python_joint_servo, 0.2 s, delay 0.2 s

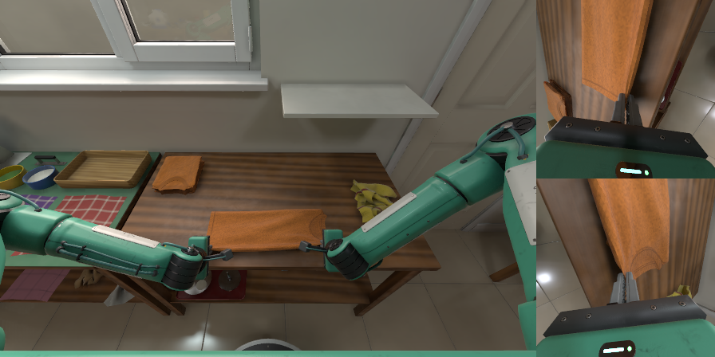R joints 95 30 -145 128 -163 67 41, 471 -186 32, 59 0 -81, 81 0 59, 3. L joints 75 46 -124 130 11 -75 20, 455 196 27, 61 0 -79, -79 0 -61, 4. Torso joints 645. Base. Head 0 45. Camera 136 0 679, 71 0 -71, 0 -100 0
right.servo_j([1.656, 0.531, -2.539, 2.237, -2.848, 1.166, 0.708])
right.gripper.move(0.003)
left.servo_j([1.311, 0.801, -2.169, 2.269, 0.189, -1.300, 0.357])
left.gripper.move(0.004)
torso.move(0.645)
base.move(0.000, 0.000, 0.000)
head.move(0.000, 0.785)

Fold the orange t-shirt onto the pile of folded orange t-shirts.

right.servo_j([1.637, 0.573, -2.494, 2.234, -2.770, 1.117, 0.614])
right.gripper.move(0.020)
left.servo_j([1.293, 0.799, -2.177, 2.279, 0.166, -1.317, 0.370])
left.gripper.move(0.020)
torso.move(0.647)
